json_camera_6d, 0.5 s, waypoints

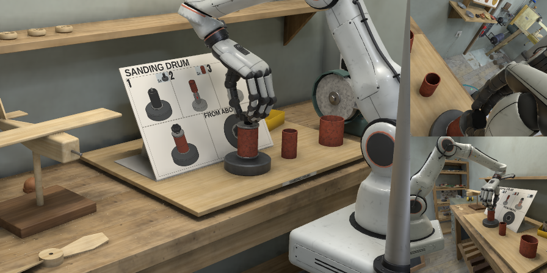R 112 -63 1760, 0 95 31, 90 13 -41, 33, tips 20 40 176, 30 94 178, 5 95 178, -18 91 172, -39 93 155. Base. Camera 660, 0 -95 -31
{"arm": {"position": [0.112, -0.063, 1.760], "rotation": [0.434, -0.282, 0.856, 0.901, 0.134, -0.412], "gripper": 0.033, "thumb": [0.020, 0.040, 0.176], "index": [0.030, 0.094, 0.178], "middle": [0.005, 0.095, 0.178], "ring": [-0.018, 0.091, 0.172], "little": [-0.039, 0.093, 0.155]}, "base": [0.000, 0.000, 0.000]}

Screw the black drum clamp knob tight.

{"arm": {"position": [0.115, -0.060, 1.760], "rotation": [0.802, -0.175, 0.571, 0.597, 0.242, -0.765], "gripper": 0.018, "thumb": [0.024, 0.066, 0.169], "index": [0.029, 0.081, 0.174], "middle": [0.006, 0.088, 0.175], "ring": [-0.018, 0.091, 0.172], "little": [-0.039, 0.093, 0.155]}, "base": [0.000, 0.000, 0.000]}
